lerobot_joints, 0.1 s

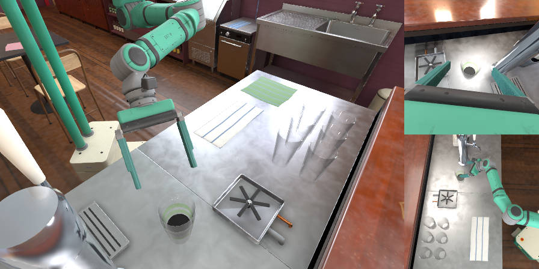R joints 45 101 97 75 118 61 116, 256 -869 226, 28 -66 -70, -92 -39 0, 128. Camera 312 -1194 641, 6 74 -67, 100 -7 2
{"j1.pos": 45.4, "j2.pos": 100.6, "j3.pos": 97.1, "j4.pos": 74.5, "j5.pos": 117.7, "j6.pos": 60.9, "j7.pos": 116.0, "grip.pos": 100}

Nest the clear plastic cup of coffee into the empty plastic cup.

{"j1.pos": 44.5, "j2.pos": 102.1, "j3.pos": 96.2, "j4.pos": 76.7, "j5.pos": 116.5, "j6.pos": 62.4, "j7.pos": 115.5, "grip.pos": 100}
